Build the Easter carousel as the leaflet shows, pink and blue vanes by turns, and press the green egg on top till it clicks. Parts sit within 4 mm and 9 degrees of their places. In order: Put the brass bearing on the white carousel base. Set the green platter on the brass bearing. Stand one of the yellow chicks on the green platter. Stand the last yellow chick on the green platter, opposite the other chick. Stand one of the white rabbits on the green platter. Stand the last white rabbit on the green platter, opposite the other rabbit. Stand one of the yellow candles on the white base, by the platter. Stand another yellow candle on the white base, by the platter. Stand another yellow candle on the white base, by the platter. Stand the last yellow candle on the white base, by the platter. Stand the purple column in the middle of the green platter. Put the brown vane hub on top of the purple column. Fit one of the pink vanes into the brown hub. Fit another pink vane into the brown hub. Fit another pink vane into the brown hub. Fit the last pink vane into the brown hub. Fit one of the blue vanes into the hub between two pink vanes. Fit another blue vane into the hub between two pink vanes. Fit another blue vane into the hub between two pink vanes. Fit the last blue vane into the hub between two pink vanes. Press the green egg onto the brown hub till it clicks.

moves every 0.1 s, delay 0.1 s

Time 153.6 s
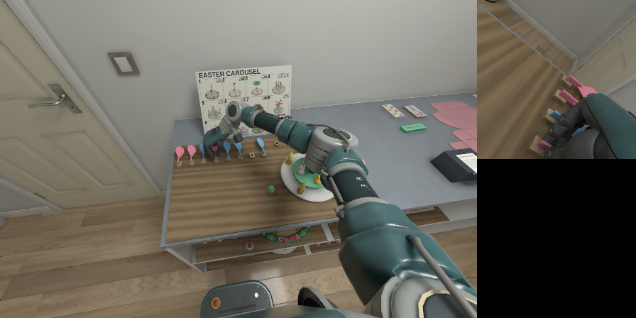C552 R475644368500600500401500485001t515539625i524554626m506555626r490540565l479539559e554581318

R499491498r500500497
R502481498t501507498i499496498r500500497l501500498
R513471497500502500500
R528465495500506500500m499497498r500500497l500501498
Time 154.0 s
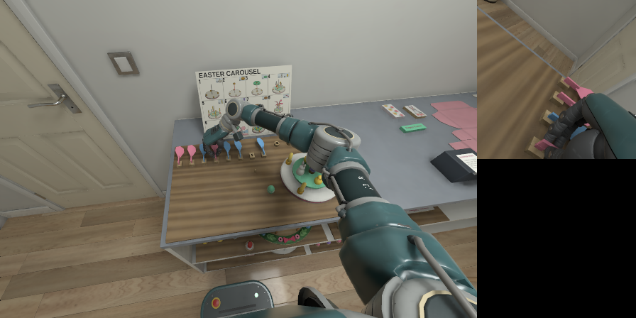C552 R476639368500600500401500485000t515539624i524554625m507555626r490540561l479540556e558578318

R544466493501510501500e551483489
R555469491501513501500r500501498l500501498e560481481
R560472490500514501500e559483475
R559471490500514501500e554486471
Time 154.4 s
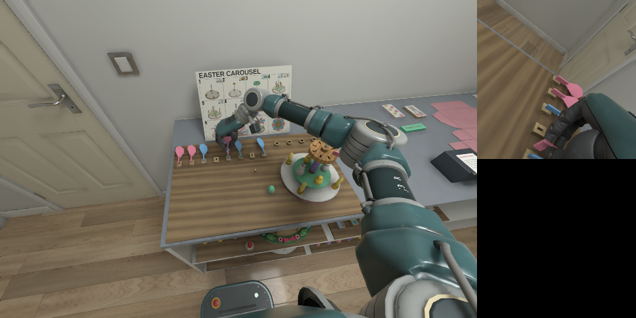C552 R492627366499600501400499497000t515539624i524554625m506555625r490540559l479541554e576572313

R558472490500513501500r500501499l500500499e550484468
R559472490500513501500
R560471490500514501500
R560471489500514501500
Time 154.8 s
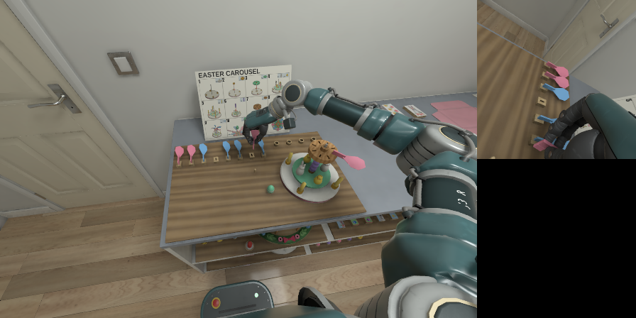C552 R517616362498600502402497517000t515539624i524554625m506555625r490542558l478541552e597565300

R559471489500514500500
R559472490500513500500
R559472490500513500500
R560474490501514501500
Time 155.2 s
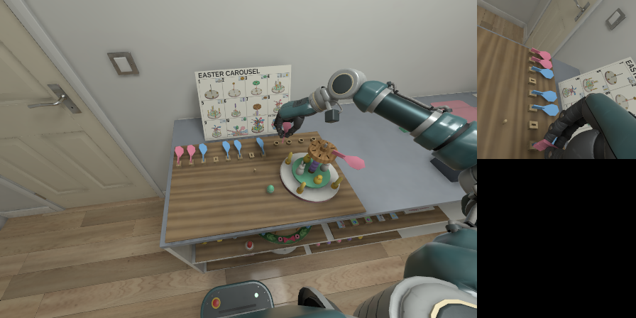C552 R545602358497600504408496539000t515539624i524554625m506555625r490542558l478541552e614559279

R562483490501515501500
R560495490501514500500
R547507491500511500500
R531514494500507500500
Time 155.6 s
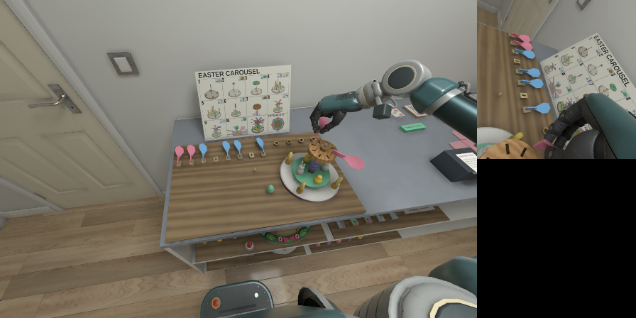C552 R570597355497600506418494557000t515539624i524554625m506555625r490542558l478541552e621556263

R514511497
R504504499500501499500
hold
hold
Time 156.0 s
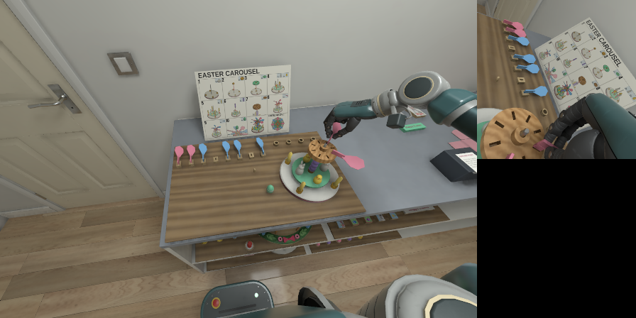C552 R576601354497600506420494560000t515539624i524554625m506555625r490542558l478541552e621556261

hold
hold
R498502501500501499500
R498504503499501499500
hold
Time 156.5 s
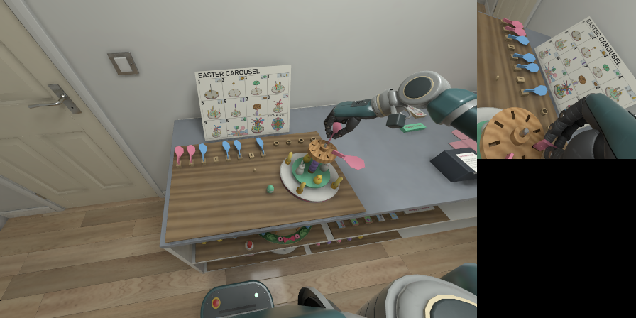C552 R576601355498600506421495561000t515539624i524554625m506555625r490542558l478541552e621556262

hold
hold
hold
hold
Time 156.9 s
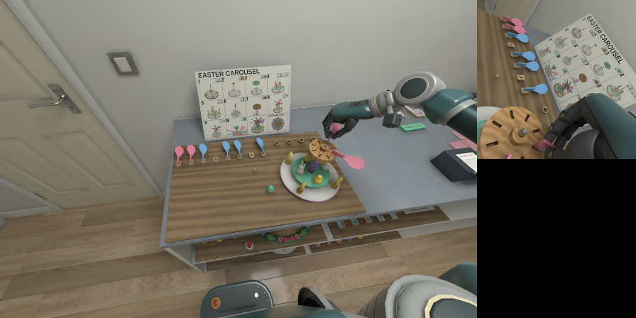C552 R576602355498600505421496561000t515539624i524554625m506555625r490542558l478541552e621556262

hold
R498500499500500499500
R498501499
R498503499
R499504499
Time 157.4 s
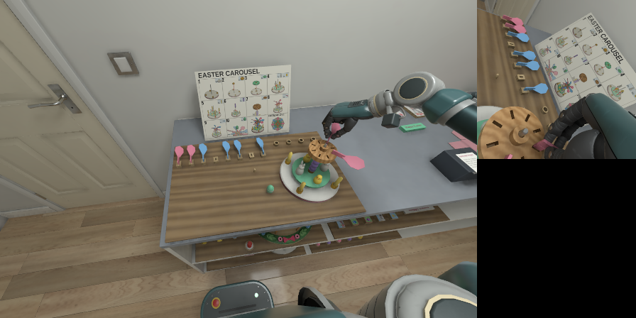C552 R576602355499600505421496561000t515539624i524554625m506555625r490542558l478541552e621556262

R500503499
R499503499
R499504498
R499505498
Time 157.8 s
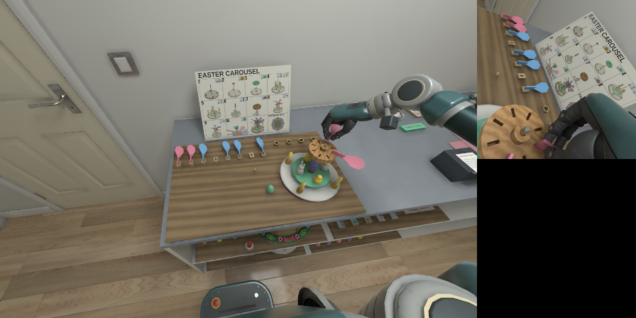C552 R576604355499600505421496561000t515539624i524554625m506555625r490542558l478541552e621556262

R499505498
R499504499
hold
hold
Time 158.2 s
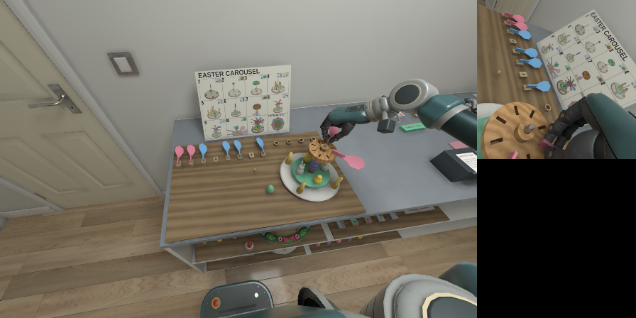C552 R576606355499600505421496561000t515539624i524554625m506555625r490542558l478541552e621556262

hold
Rt500505498i499497499m500498499
Rt500501500i500499500m500499500
Rt500499500i500501500m500501500
Rt500499500i500502500m500502500
Rt500498500i500502500m500502500
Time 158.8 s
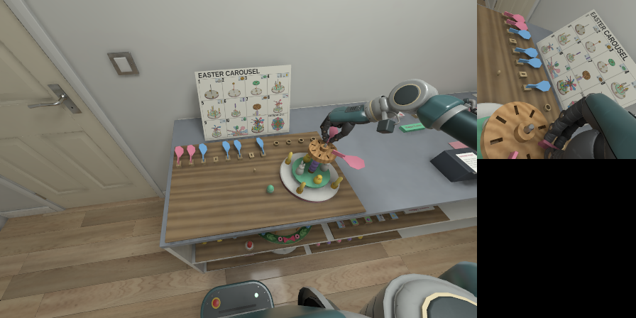C552 R576606355499600505421496561003t514538625i524555625m506556625r490542558l478541552e621556262

Rt500497500i500503500m500503500
Rt500494500i500506500m500505500r500500502l500500502
Rr500499504
Rt501497500l501497503
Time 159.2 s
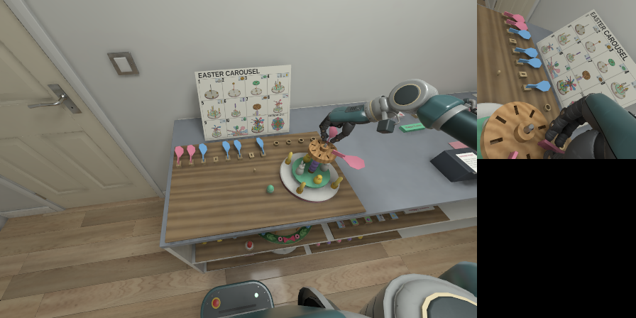C552 R576606355499600505421496561013t514533625i524561625m506561625r490541560l478541554e621556262

Rr499500504l501498503
R499496498r499501503l501499503
R499487498r500500502l500500502
R494481499r500500502l500500502
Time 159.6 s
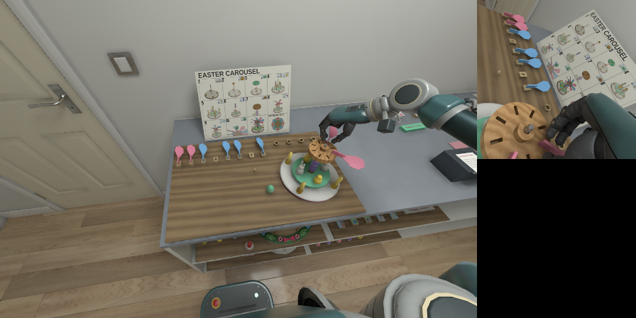C552 R576605355499600505421496561015t515532625i524562625m506562625r490541564l479539557e621556262

R480482500500497500500
R464490502500493500500r500500501l500500501e495501519
R449502504499490500500r500499501l500500501e491502527
R440512504499490500500
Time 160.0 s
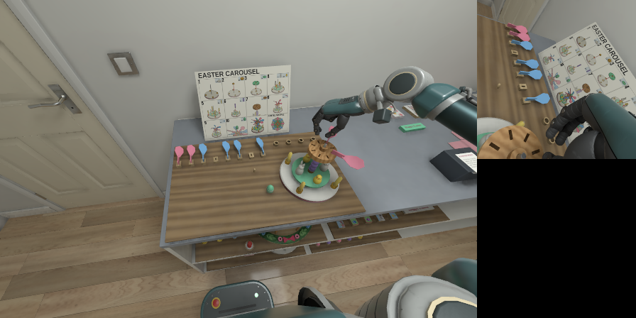C552 R566600356498600505417496556015t515532625i524562625m506562625r490541565l479539559e620557266

R437516504499489499500
R438517503500489499500
R438516503500489500500
R438516503500489500500e474509538
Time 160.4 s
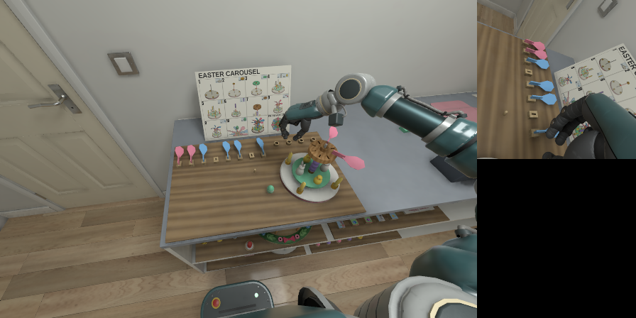C552 R538608358499600503409498540015t515532625i524562625m506562625r490540566l478539559e611561284

R437516503500489500500e470507539
R437516504500489500500
R438516503500488500500
R439517503500488500500
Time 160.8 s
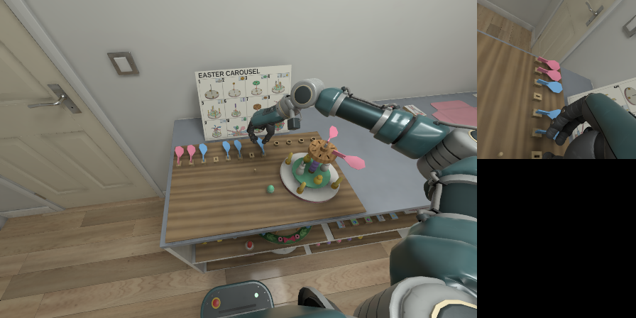C552 R512615360499600502403498525015t515532625i524562625m506562625r490540566l478539559e597565301

R438516503500489500500
R438516503500489500500e451510531
R438516503500489499500
R438516504500489499500
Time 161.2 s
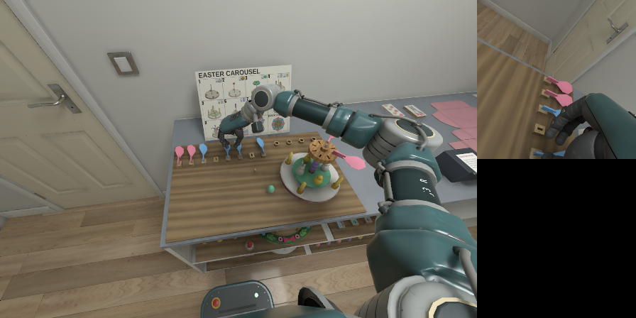C552 R487622361499600501400499509015t515532625i524562625m506562625r490540566l478539559e577569313

R438517503500489500500
R438516503501489500500e437511516
R439516503501489500500e433508512
R444516503501490500500
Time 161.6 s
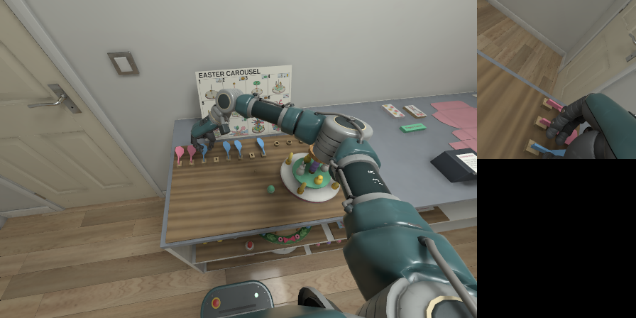C552 R461629363500600500400500492015t515532625i524562625m506562625r490540566l478539559e551574320

R459519501500493500500
R477519500500496500500
R491511500
hold
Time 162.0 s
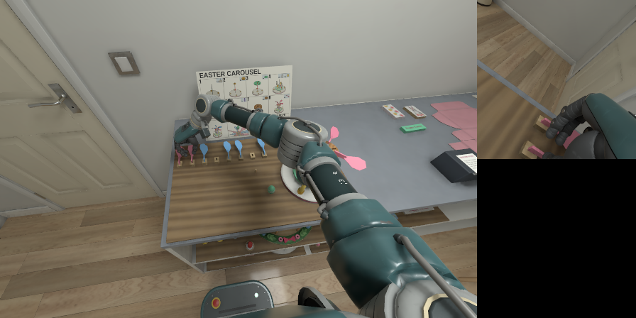C552 R450636364500600499401500485015t515532625i524562625m506562625r490540566l478539559e536578320

hold
hold
R499508499
R499517499
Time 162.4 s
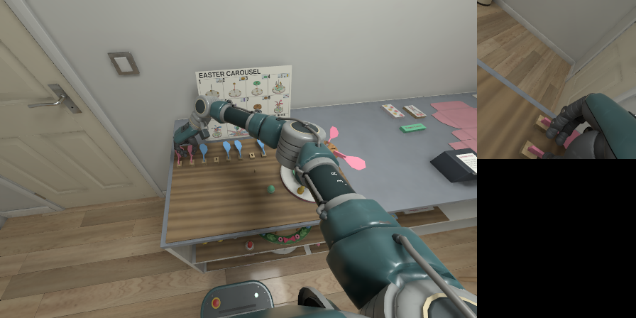C552 R450637364500600500401500485015t515532625i524562625m506562625r490540566l478539559e536578320

R499521499
R499517499501500500500
R499510498
hold
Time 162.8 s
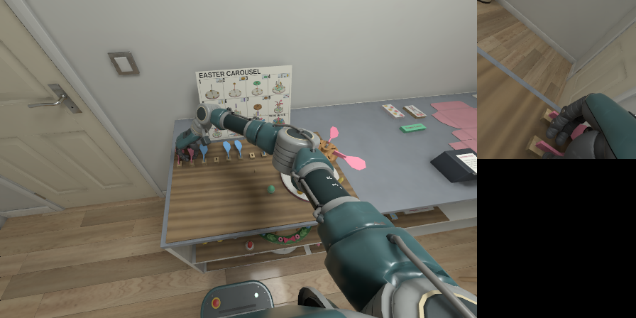C552 R450644364500600500401500485015t515532625i524562625m506562625r490540566l478539559e534582318

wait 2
Rt500505500i500495500m500495500
hold
Rt500505500i500494500m500495500
Rt500505500i500494500m500495500
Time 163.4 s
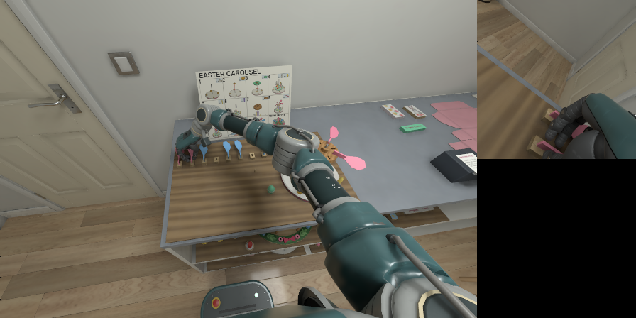C552 R450644364500600500401500485008t515535625i524559626m506558625r490540566l478539559e534582318

Rt500505500i500494500m500495500
Ri500495500m500495500
R500495499t500505498i499498499m500499499
R500487499t501509497i499497498m500498498r500500497l501501498
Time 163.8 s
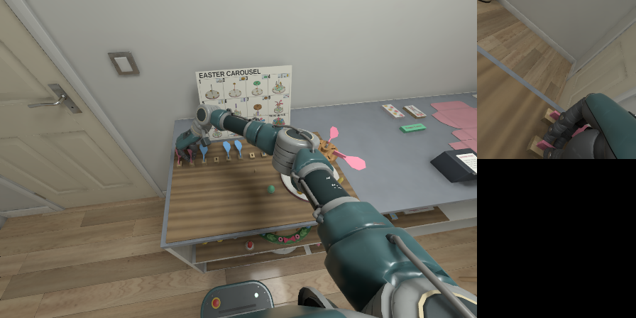C552 R450644364500600500401500485001t515537625i524553627m506554626r490540566l478539559e534582318

R507478498500499500500
R520471496500496500500t501510497i499494498m500495498r500500497l501501497e523484506
R536470495500493500500r500500497
R550474494500490500500l500500498
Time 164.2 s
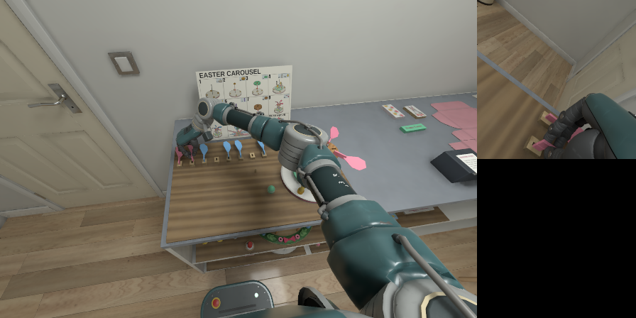C552 R455635364500600501402500481000t515539625i524554626m506554626r490540563l479540557e544576320

R558479493500488501500r500500497l500500498
R561480492500488501500
R561480491499488500500r500501498l500501498e544492491
R560480492499488500500e540489490
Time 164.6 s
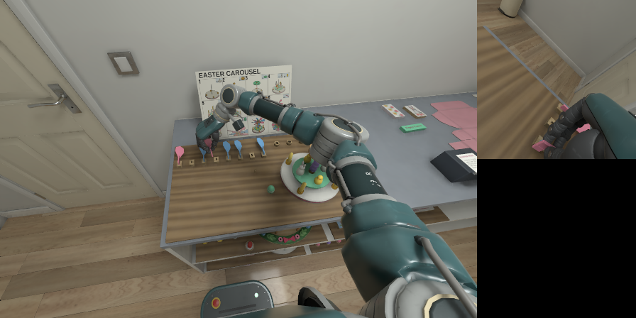C552 R479626361498600501406499466000t515539625i524553626m506554626r490540560l479540554e564574317

R560480493500487500500e537489489
R560480492500487500500r500501499l500501499e535491487
R561480492499488500500e533491486
R561480492499488501500e530490486
